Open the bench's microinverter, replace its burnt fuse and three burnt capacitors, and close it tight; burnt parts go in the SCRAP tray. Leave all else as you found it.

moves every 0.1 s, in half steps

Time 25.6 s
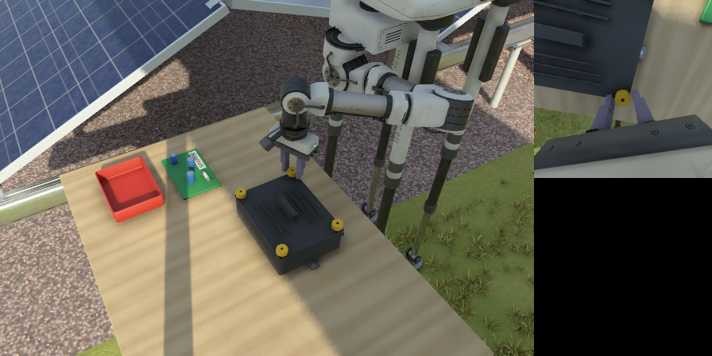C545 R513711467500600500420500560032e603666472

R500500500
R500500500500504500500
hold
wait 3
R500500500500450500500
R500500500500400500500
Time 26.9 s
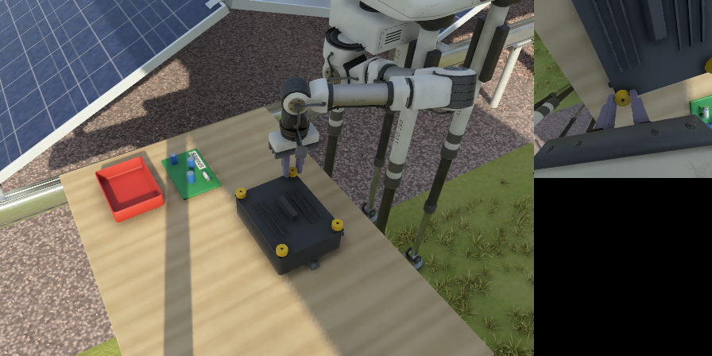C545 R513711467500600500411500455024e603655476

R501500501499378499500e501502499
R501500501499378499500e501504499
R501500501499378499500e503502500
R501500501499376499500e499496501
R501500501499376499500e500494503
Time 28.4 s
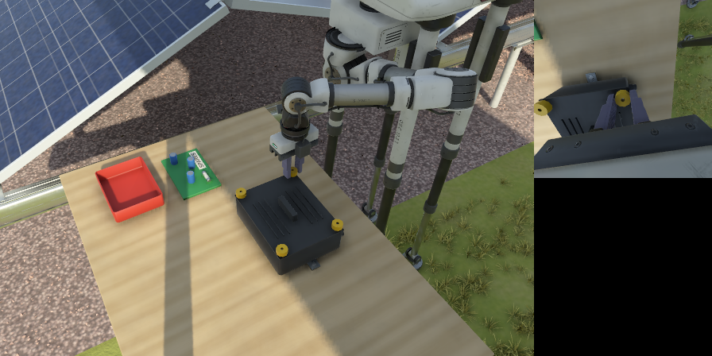C545 R513711466499600500577501563024e604655477

R500500503501426499508
hold
hold
R500500500500500500500
hold
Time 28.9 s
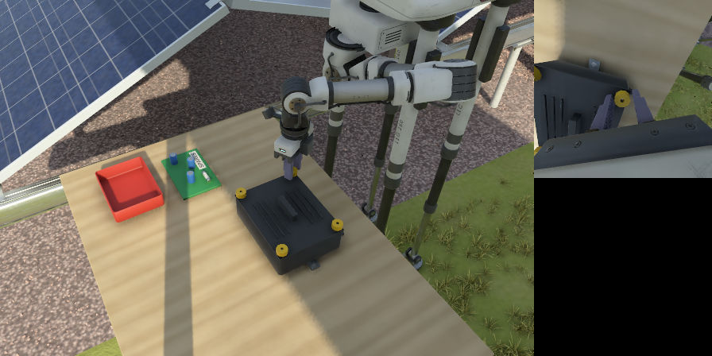C545 R513711467500600500553500585032e604651478

hold
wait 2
R500500500500550500500e500528486
R499500499500600500500
R500500500500622500500
R501500499500622500500
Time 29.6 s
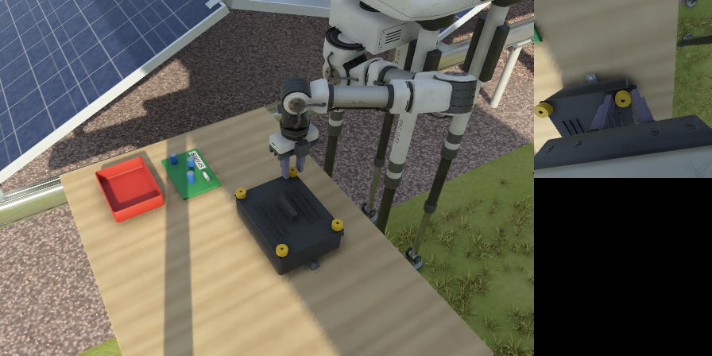C545 R513711467500600500590500543032e604658475

R500500500500622500500
R500500500500622500500
R500500500499622499500e496516493
R500500500499622499500e499502499
R500500500500624500500e500492503
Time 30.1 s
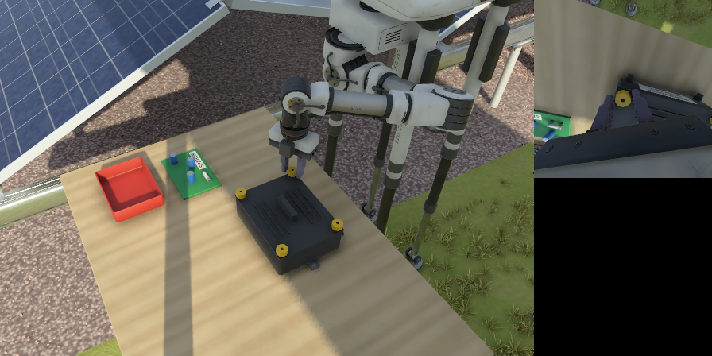C545 R513710467500600499578499438032e603666472

R500500500501624499500
R501500499501622499500e500498500
R500500500500622500500e500504500
R500498500500622500500e500492503
R499500501500622500500e499504499
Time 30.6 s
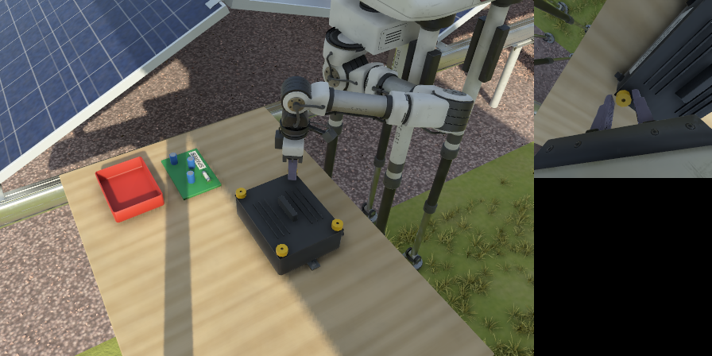C545 R513710467500600499478499403032e603666472

R500500500501622499500e501494501
R500502500501624499500e501504499
R500500500500624500500e503494503
R500500500501622501500e503506500
R500500500501622499500e500498500
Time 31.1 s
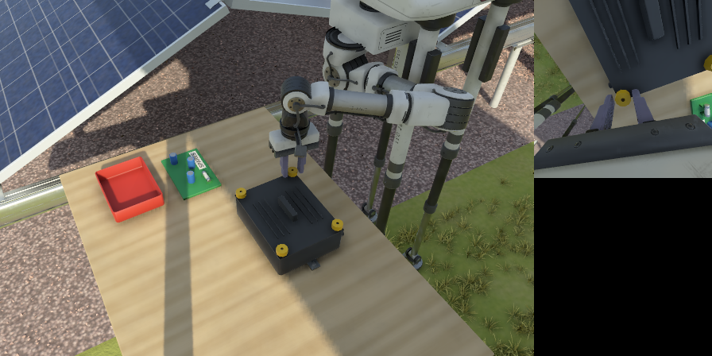C545 R513710467500600500403500478032e603666472

R500500500501622499500e497504497
R500500500500624500500e499494501
R500500500500616500483e500500500
R500500500500572500500
R500500500500528500500
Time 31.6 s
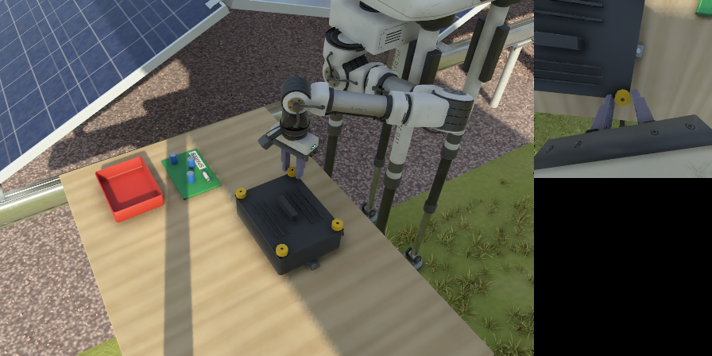C545 R513711467500600500427500568032e603667472

hold
hold
hold
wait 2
R500500500500450500500
R500500500500400500500
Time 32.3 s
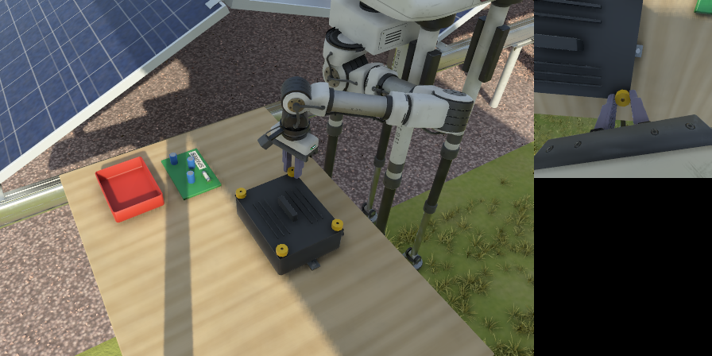C545 R513711467500600500420500560024e603666472

R500500500500378500500e505444521
R500500500500378500500
R500500500499378499500
R500500500500378500500e500482508
R500500500500378500500e500502500
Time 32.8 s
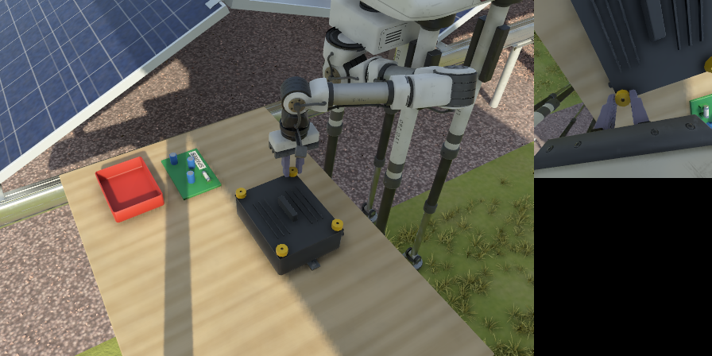C545 R513710467500600500406500466024e604654477

R500500500499378499500e497502497
R501500501499376499500e500506497
R501500501499376499500e501496501
R501500501499378499500e500498500
R501500501499378499500e500492503
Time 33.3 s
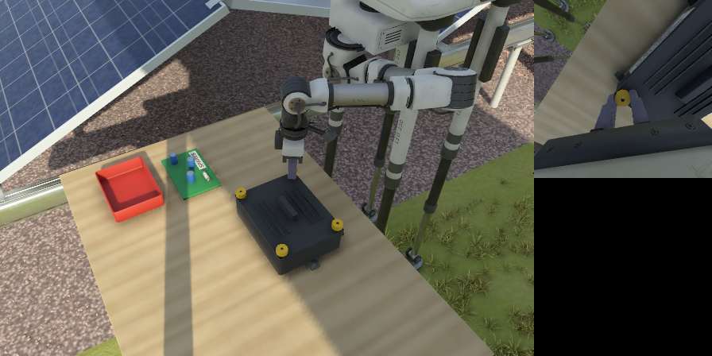C545 R513710466500600500501500400024e604655476

R501500501499378499500e501502499
R501500501499378499500e500498500
R501500501499378499500e499500499
R501500501500378500500e499504499
R501500501500378500500e499496501
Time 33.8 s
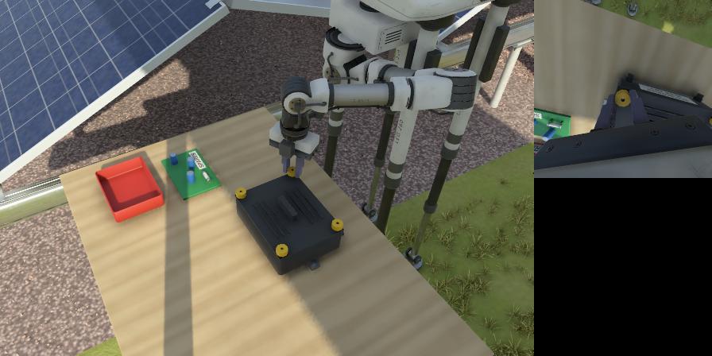C545 R513710466499600500590500457024e604655476

R501500501499378499500e497496500
R500498503501378499500e496492502
R500496503500378500500e499502499
R500494503500376500500e499490504
R501496501500386500500e500500500
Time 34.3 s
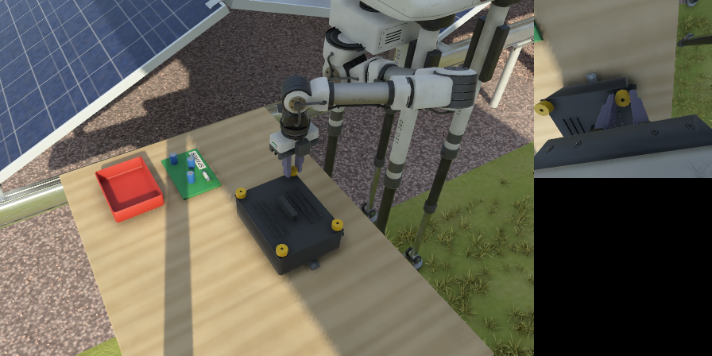C545 R513710466500600499578501563024e604654477

R501496501501428499500e497510494
R499498501501472499500
hold
hold
R500484500500504500500
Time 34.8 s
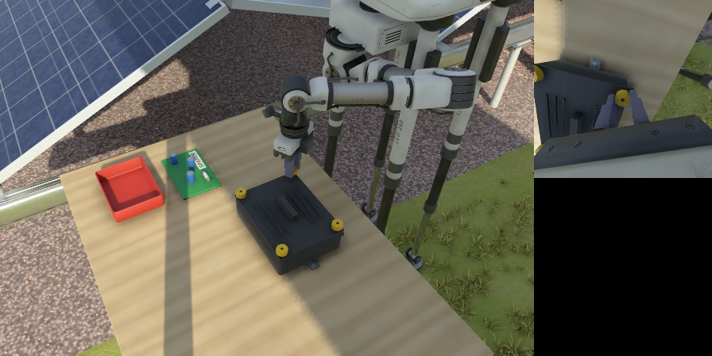C545 R513709466501600500554500584024e603655476

R503470500500512500500
R516470498500542500500
R532480495500576500500
R549490491501600501500
R559496490500610500500
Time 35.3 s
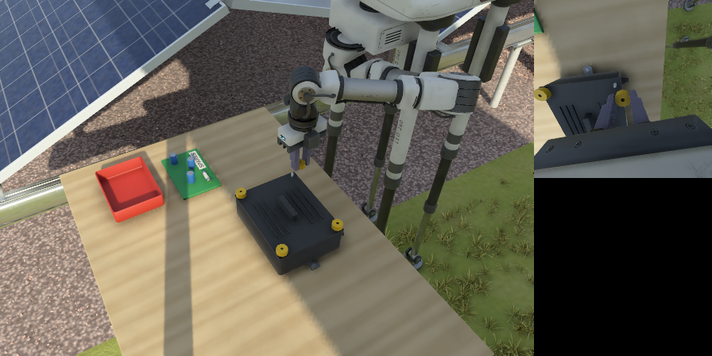C545 R519703465500600500587500549024e608660478

R562502490500612500500
R556510490501612499500e543534527
R548520493501612499500e541478547
R538530495499614499500e534476543
R527542498500616500500e526496530
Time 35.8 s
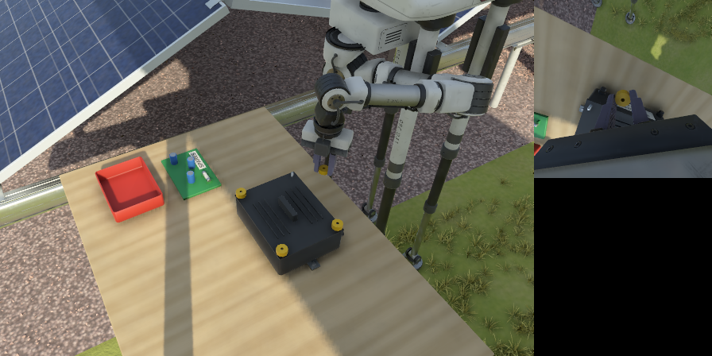C545 R533707463500600500587500451024e619665486

R516554498500616500500e519536509
R507562498500616500500e510558495
R501564499500612500500
R500556500500592500500
R500544500500570500500
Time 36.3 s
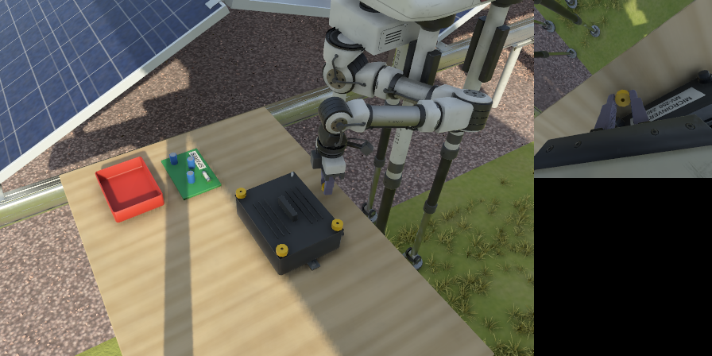C545 R535723463500600500507500400024e622678486

R500534500500540500500
R500526500500514500510
R500514500500502500508
hold
hold
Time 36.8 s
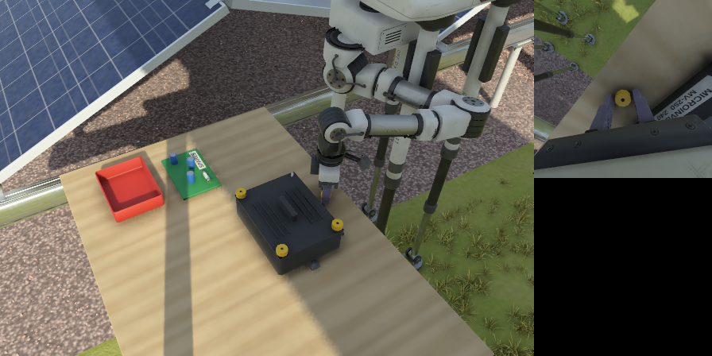C545 R535728463500600500488500401034e622683486

R500500500
hold
hold
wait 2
R500482500500502500500
R500462500500512500500e497456503
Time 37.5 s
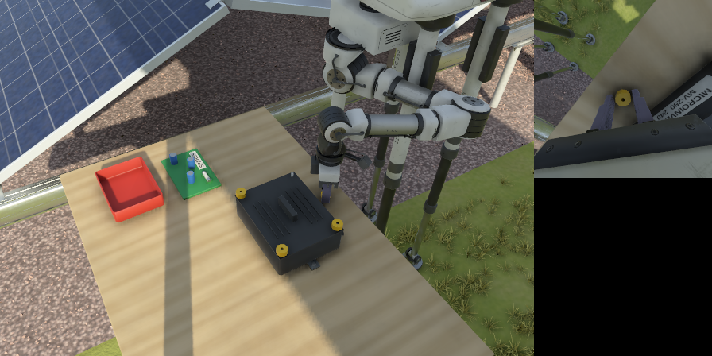C545 R535727463500600500488500401032e622682486

R496440499500540500500e496442502
R491424497500572500500e489432500
R480416495501596499500e476428491
R466418490501606499500e464428483
R446434485500612500500e448458462
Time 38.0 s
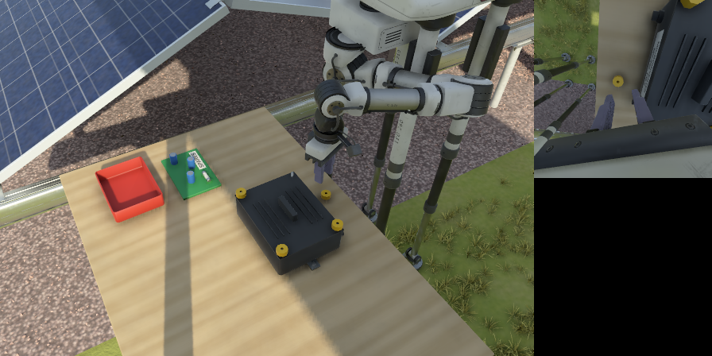C545 R531708462500600500429500429032e618664485

R427452481500614500500e435466453
R407474476500614500500e415480439
R393490471500614500500e400502428
R384498468500614500500e389512428
R383500467500612500500e388492447
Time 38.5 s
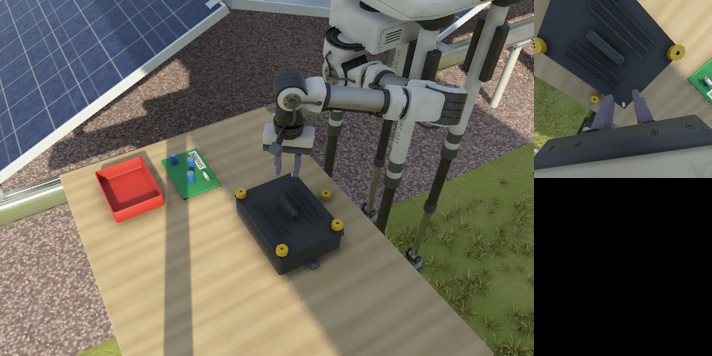C545 R506701455500600500403500525032e594661468

R389502470500606500500e391494458
R400502472500598500500e401508465
R422506478499580501500
R446510485499560501500
R470512491499540501500
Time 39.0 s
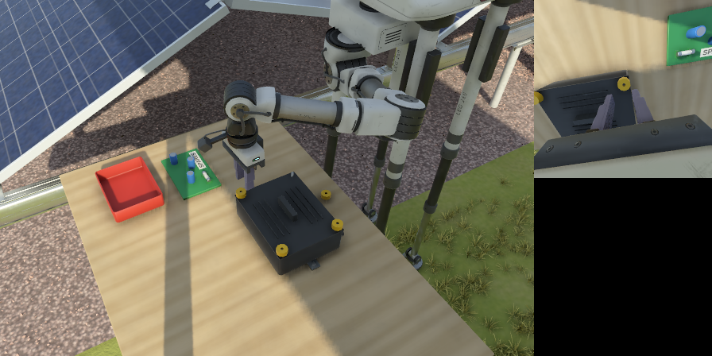C545 R484702450501600500447500585032e571663460

R489514495499524501500
R499510499500512500500
hold
hold
hold
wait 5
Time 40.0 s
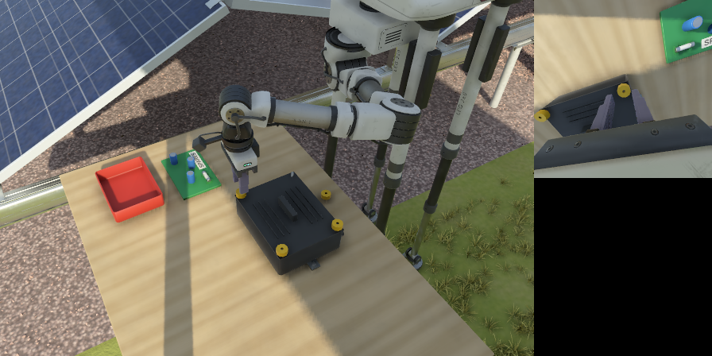C545 R481704449500600500461500592032e569664459

R500512500499502501500
R500522503499506501500
R500528503
R499528501
R500526500
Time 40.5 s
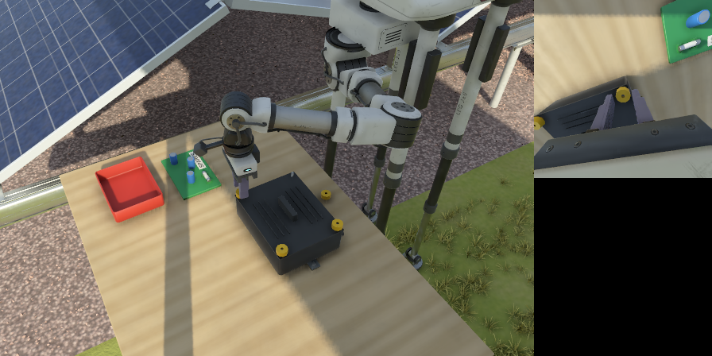C545 R481709449500600499464501593032e570667459

R500520500
R500512500
R500504500
hold
R500500500500500500483
hold
R500500500
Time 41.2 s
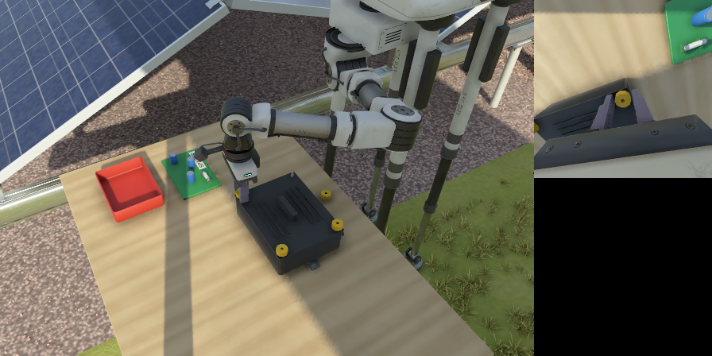C545 R481712449500600499464501593032e571669459

hold
hold
hold
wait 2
R500500500500452500500
R500500500500402500500
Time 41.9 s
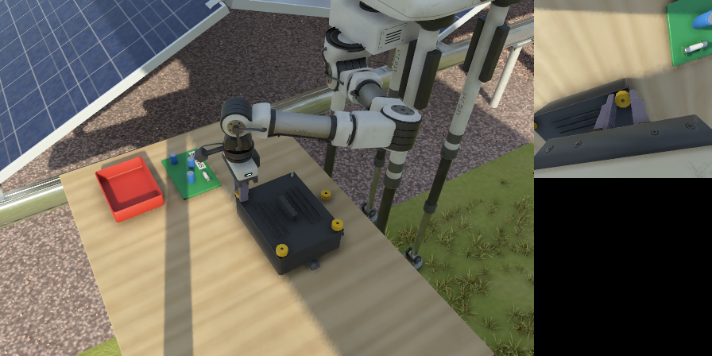C545 R481712449500600499461501592024e571668459

R500500500501378501500
R500500500501376501500
R500500500501376501500
R500500500501378501500
R500500500500378500500
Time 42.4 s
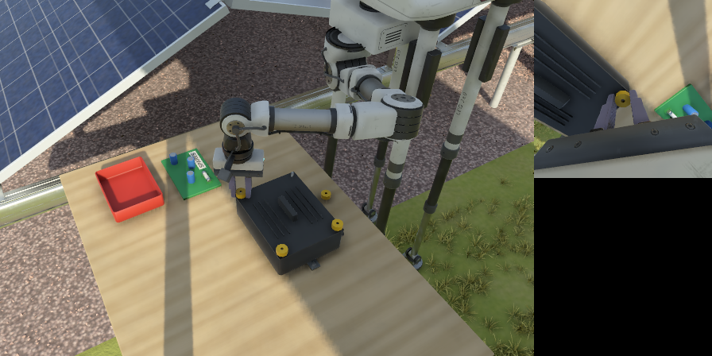C545 R481712449500600500400500507024e571661460

R500500500499378501500
R500500500499376501500
R500500500499376501500e502482507
R500500500499378501500e503494503
R500500500499378501500
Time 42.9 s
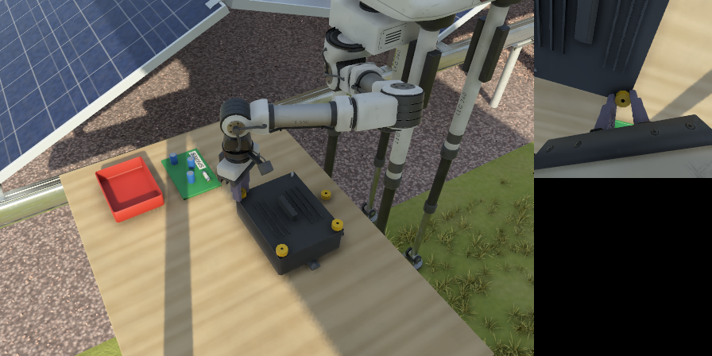C545 R481712449500600500460500408024e571656462

R500500500499378501500e503500500
R500500500499376501500e503502500
R500500500497376500500e503508497
R500500500497378500500e503502500
R500500500499378499500e500492503
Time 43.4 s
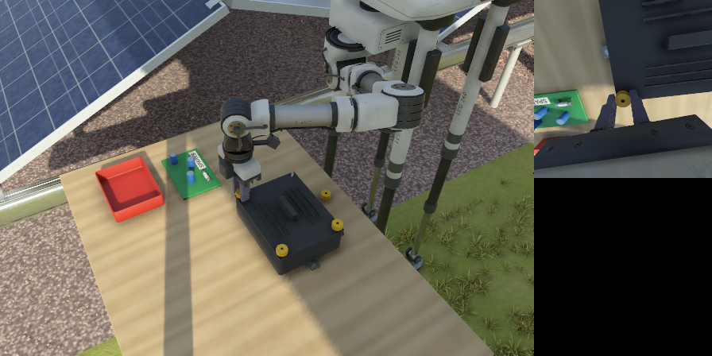C545 R481712449500600501565501424024e571656462

R500500500499378499500e500500500
R500500500499378499500
R500500500499376499500e499496501
R500500500499376499500e499502499
R500500500499378499500e499502499
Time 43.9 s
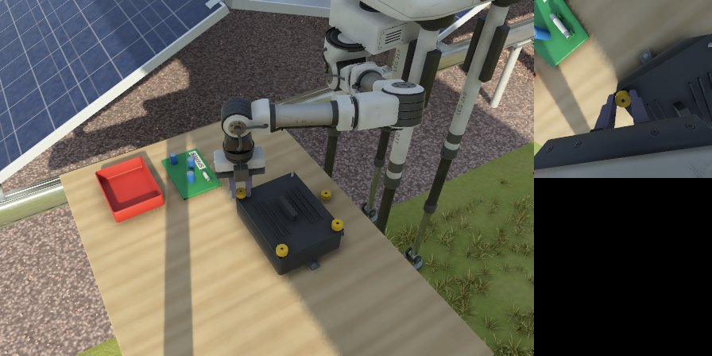C545 R481712449499600500597501525024e572656462

R500500500499378499500e499504499
R500500500500384497510
R500500500501426499508
R500500500500472500500
hold
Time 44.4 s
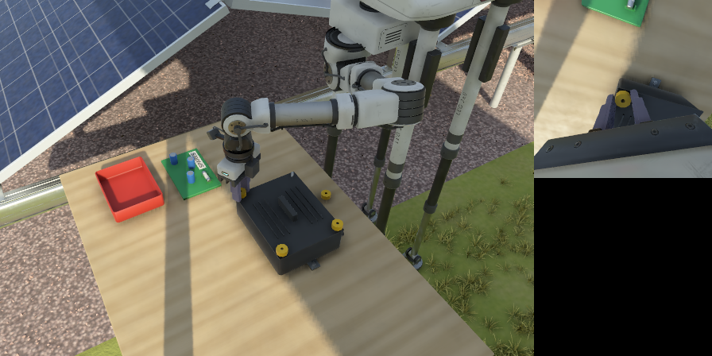C545 R481712449499600500551501586032e572654463

hold
hold
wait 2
R500500500501550499500
R500500500501600499500
R500500500500620500500
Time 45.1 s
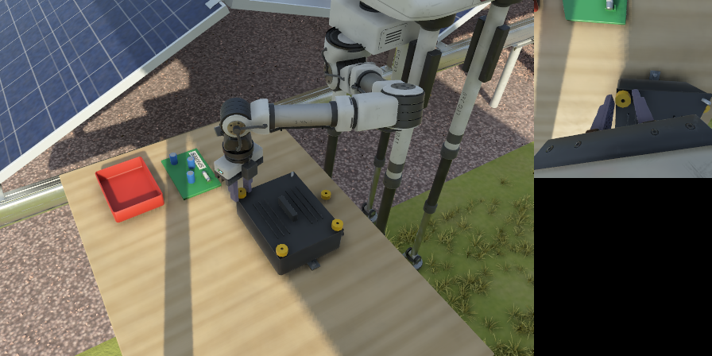C545 R481712449500600500570500571032e571657462

R500500500500622500500e500536489
R500500500500622500500
R500500500500622500500
R500500500500622500500
R501500501500624500500
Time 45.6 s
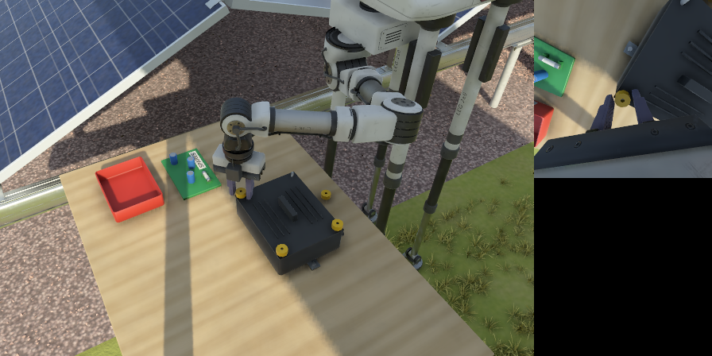C545 R481712449500600500591500458032e571665459

R500500500500624500500
R500500500500622500500
R499500501500622500500e500498500
R500500500500622500500
R501500499500622500500
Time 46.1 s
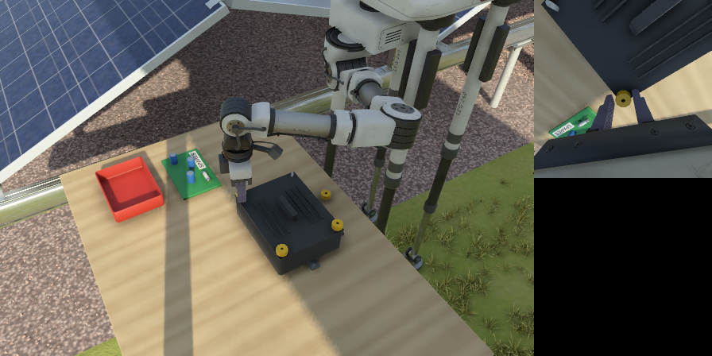C545 R481712449500600500502500400032e570668459

R500502500500622500500e501498501
R500500500500622500500e502484504
R500498500500622500500
R500500500500622500500
R500502500501624499500e501492501
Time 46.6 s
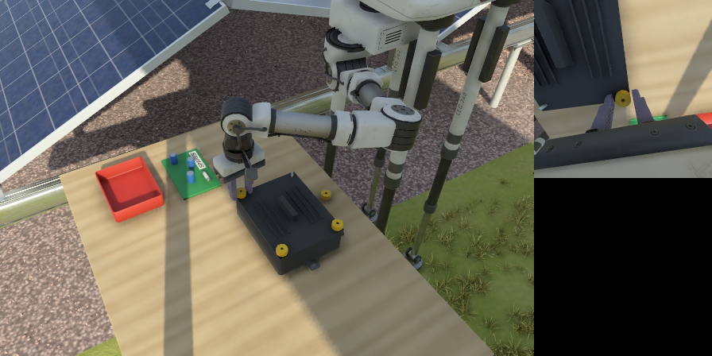C545 R481712449500600500417500445032e571669459

R500500500501624499500
R500498500500622500500
R500502500500622500500e497512497
R500500500500622500500e500486503
R500500500500622500500
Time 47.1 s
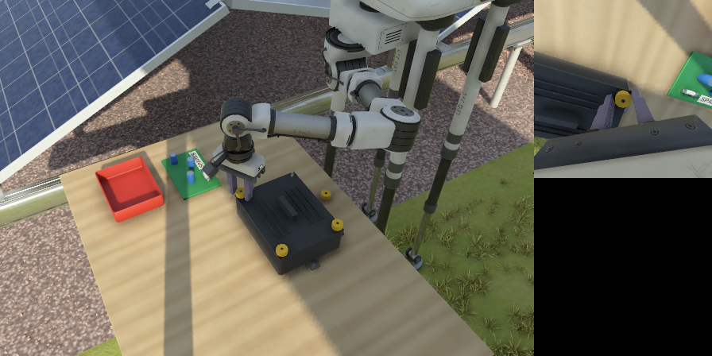C545 R481712449500600500420500560032e571668459

R501498499500614500483
R500500500500574500500
hold
hold
R500500500500500500500
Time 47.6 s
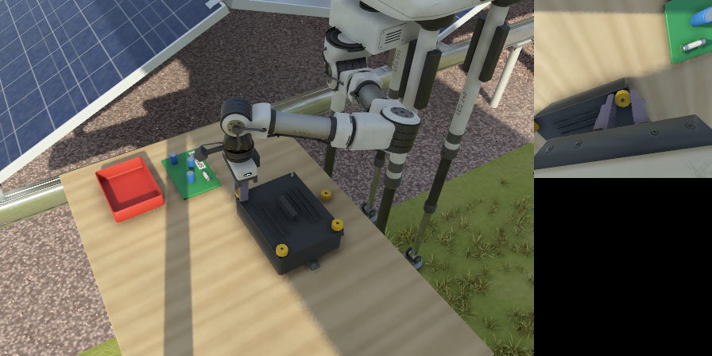C545 R481712449500600500463500593025e570670458

hold
hold
hold
R500500500500450500500
R500500500500400500500
R500502500500378500500e504470507
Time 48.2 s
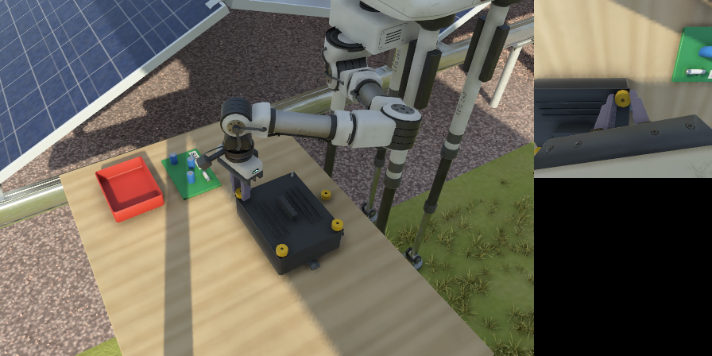C545 R481712449500600500426500567024e571668459

R500502500500378500500
R500502500500378500500
R500502500500378500500
R500502500500376500500
R500502500500376500500
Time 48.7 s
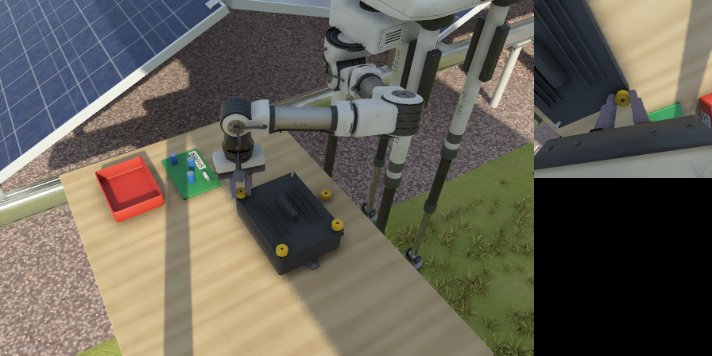C545 R481711449500600500407500462024e571660461

R500502500500378500500
R500502500500378500500
R501502499500378500500e500494503
R501502499500378500500
R501502501500376500500e501506499
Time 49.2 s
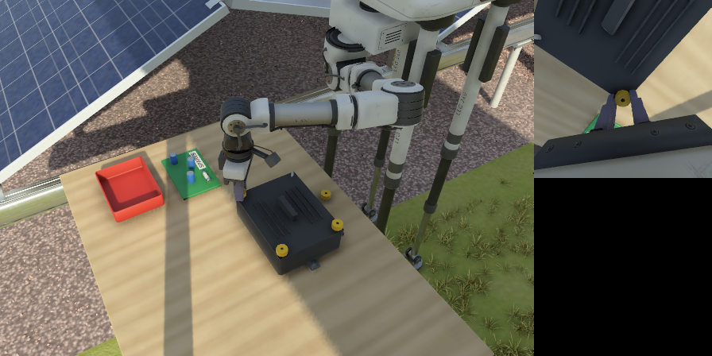C545 R481711449500600500493500400024e571655463

R501502501500376500500e501504499
R501502501500378500500e499496501
R501502501500378500500e501504499
R501502501500378500500
R501502501500378500500e500508497
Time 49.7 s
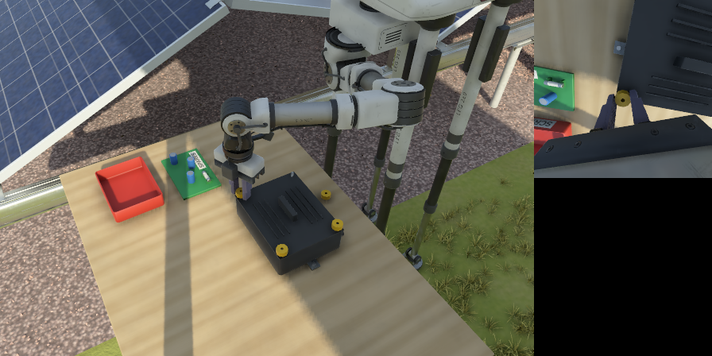C545 R481711449500600500587500450024e571655463

R501502501500376500500e500508497
R501502501500376500500e500500500
R501502501500378500500e500502500
R501502501500378500500
R501502501500378500500e499502499
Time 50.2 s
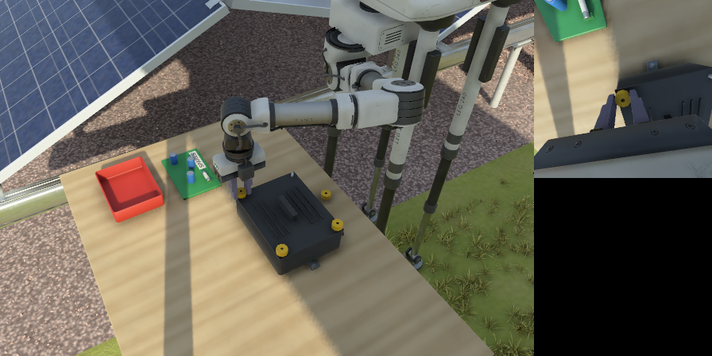C545 R481711449500600500583500556024e571654463

R501502501500386500510e500506497
R500502500500426500508
hold
R499500501500496500500
hold
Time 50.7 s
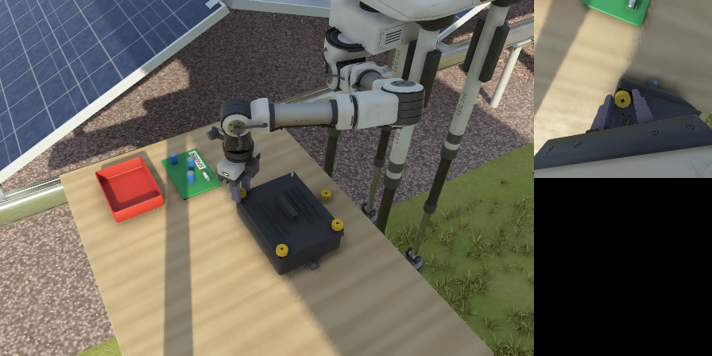C545 R481712449500600500551500586032e571655463

hold
hold
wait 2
R501500499500550500500
R501500499500600500500
R500500500500620500500
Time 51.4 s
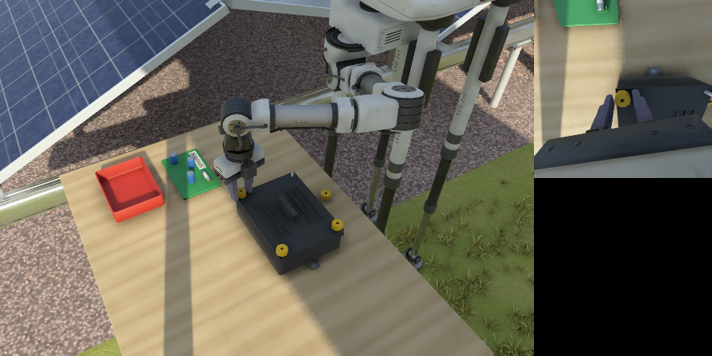C545 R481712449500600500584500555032e571657462

R499500501500622500500
R500500500500622500500e497536489
R500500500500622500500
R499500499500624500500
R500500500500624500500
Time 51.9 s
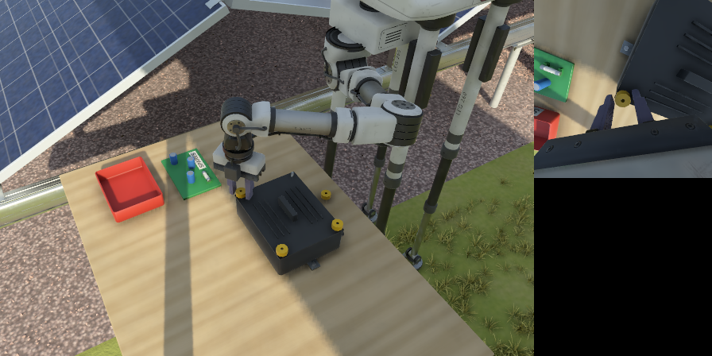C545 R481711449500600500586500448032e571665459

R500500500500622500500
R500500500500622500500e499506499
R500500500500622500500e499492501
R500500500500622500500
R500500500500624500500
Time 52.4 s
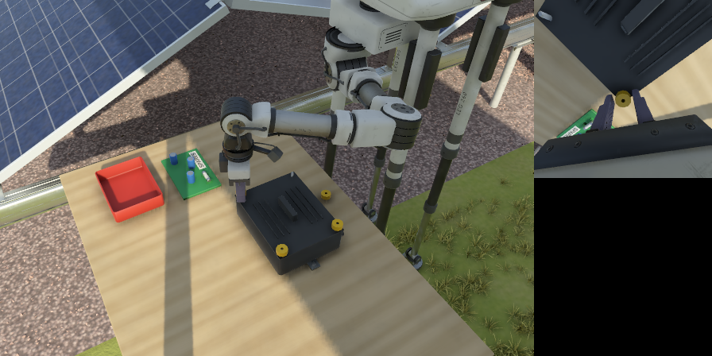C545 R481711449500600500492500400032e571668459

R500500500500624500500e501494501
R500500500500622500500
R500500500500622500500
R500502500500622500500e499508499
R500500500500622500500e502484504
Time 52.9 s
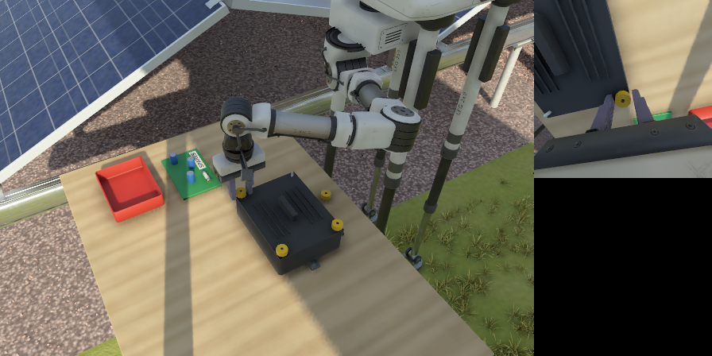C545 R481712449500600500407500464032e571669458

R500498500500624500500
R500498500499624499500
R500502500500622500500e497496500
R500502500500622500500e503486503
R501498499500622500500
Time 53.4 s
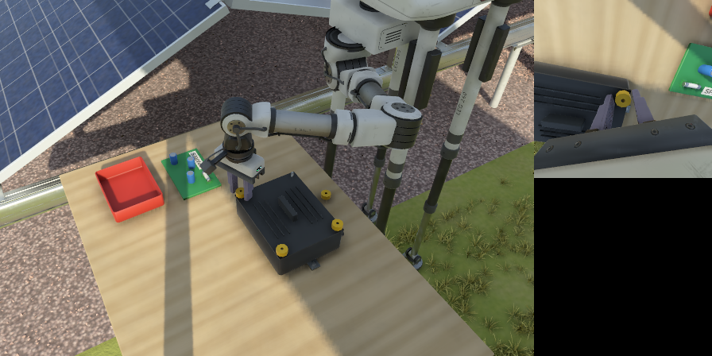C545 R481711449500600500427500569032e571667459

R500500500500614500482
R500502500500574500500
hold
hold
hold
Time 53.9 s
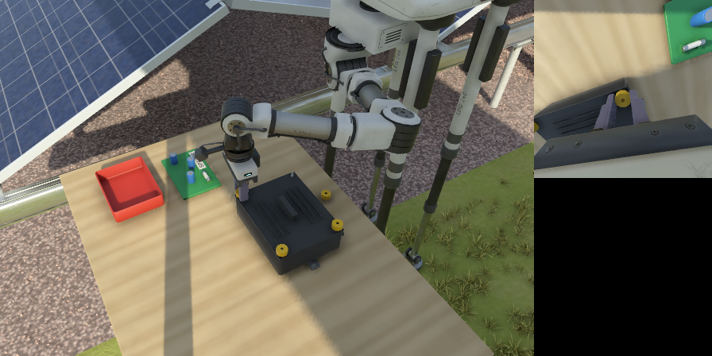C545 R481712449500600500463500593024e570670458

R500500500500500500500
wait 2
R500500500500450500500
R500500500500400500500
R500500500500380500500
R500500500500378500500
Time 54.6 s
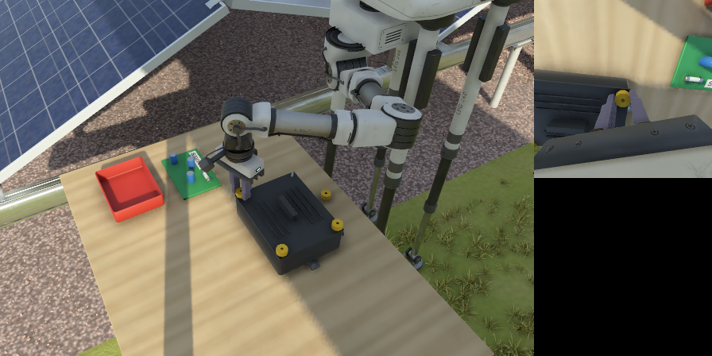C545 R481711449500600500419500559024e571667459

R500500500500376500500
R500500500500376500500
R500500500500378500500
R501500499500378500500
R501500499500378500500e502462513
